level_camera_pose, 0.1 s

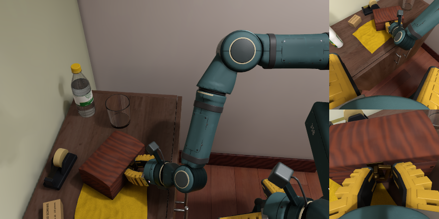R -89 789 522, -78 45 45, 50 1 87, 27. L 135 508 259, -60 60 53, 74 15 65, 87. Camera 1628, 0 72 70, 100 0 0
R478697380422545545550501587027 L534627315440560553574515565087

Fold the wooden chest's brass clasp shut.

R478697380422544545550501587000
